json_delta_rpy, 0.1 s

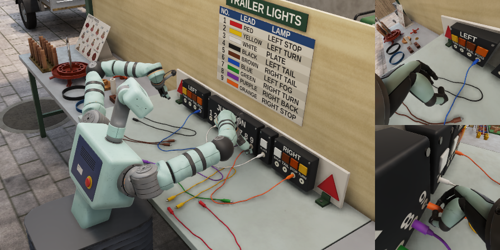R 723 -83 847, 51 29 -81, 1 -94 -33, 3, tips 14 27 90, 16 47 91, 6 38 52. L 540 313 992, 33 -30 -90, -16 -95 26, 12, tips 15 -22 90, 14 -57 91, 5 -37 62. Base. Camera -392 -1303 1918, 47 73 -50, 84 -54 0

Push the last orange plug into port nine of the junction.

{"right": {"grip": 0.00}}
